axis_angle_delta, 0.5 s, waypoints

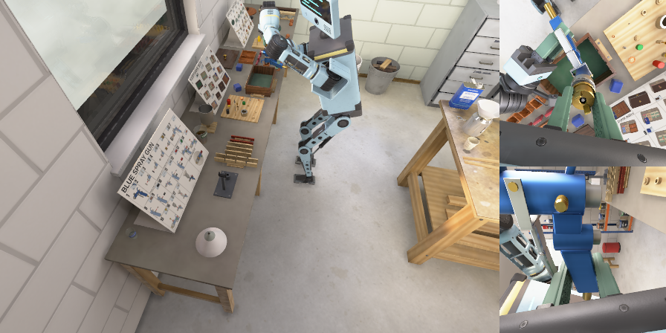R 358 -53 1043, -8 99 -8, 24 -6 -97, 29. L 441 -73 1177, -1 -1 -100, 80 60 -1, 27. Base. Camera 255 1608 2079, 10 -60 -79, -98 -18 1

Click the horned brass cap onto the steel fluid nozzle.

right position: 0.1 0.0 0.4; rotation: 0.14 -0.98 -0.12 1.1; gripper: 0.0
left position: -0.2 0.0 0.7; rotation: -0.26 -0.97 0.02 1.4; gripper: 0.0
base: 0.0 0.0 0.0
